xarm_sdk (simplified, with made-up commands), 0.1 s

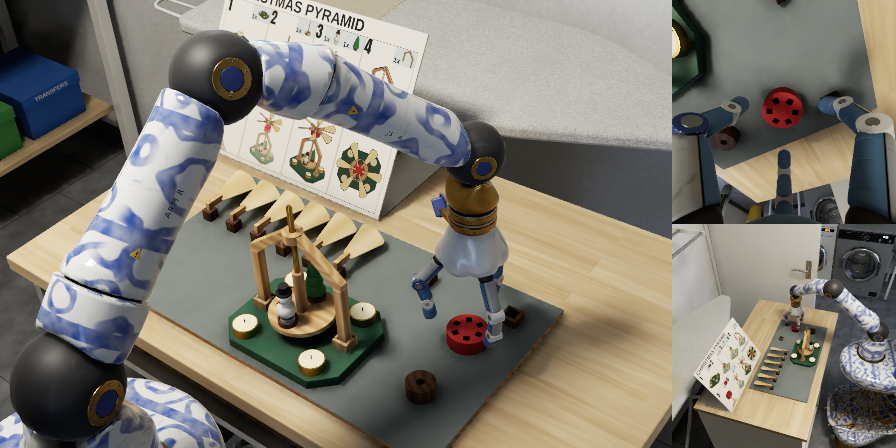R 506 -248 63, -1 0 -100, 33 -94 -1, 88, tips 0 -52 147, 45 26 146, -45 26 147. Base. Camera -375 -594 959, 67 41 -61, 47 -88 -8
arm.set_servo_cartesian([506.5, -248.2, 63.4, -179.7, 0.8, 19.2])
arm.set_gripper_position(527)
arm.move_thumb(0.0, -52.1, 146.6)
arm.move_index(44.9, 25.7, 146.4)
arm.move_middle(-45.1, 26.4, 146.6)
base.move(0.0, 0.0, 0.0)

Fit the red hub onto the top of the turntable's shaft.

arm.set_servo_cartesian([506.6, -247.2, 59.2, -179.7, 0.8, 19.2])
arm.set_gripper_position(494)
arm.move_thumb(0.0, -47.1, 146.6)
arm.move_index(39.9, 23.7, 146.4)
arm.move_middle(-41.1, 23.4, 146.7)
base.move(-0.1, -0.1, 0.0)
